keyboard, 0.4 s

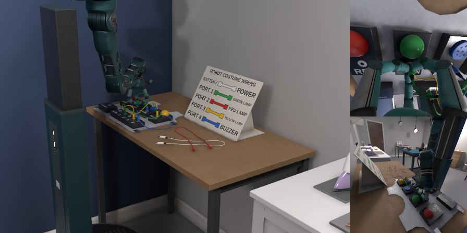R -204 785 2469, -1 99 -11, 15 -11 -98, 7, tips 0 -8 133, 12 7 137, -11 6 137. Base. Camera 825, 0 33 94, 100 0 0

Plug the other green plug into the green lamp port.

> f4 w2 k2 x7 thumb 0 5 -3 index -6 -3 -7 middle 6 -3 -6
